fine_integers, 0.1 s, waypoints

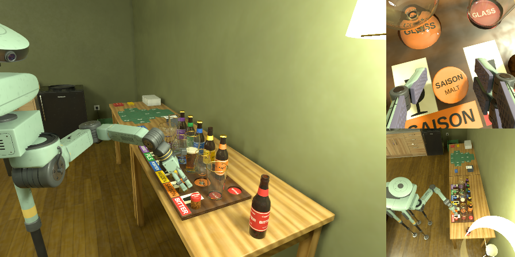R 727 81 62, 53 -6 -85, -11 -99 0, 61. Base. Camera 504 -740 602, 28 90 -33, 96 -29 2
72718,8123,6220,29842,-1578,8537,6061,0,0,0

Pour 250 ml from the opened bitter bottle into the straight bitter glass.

72598,8047,7870,29927,-1589,8516,6063,56,9,3
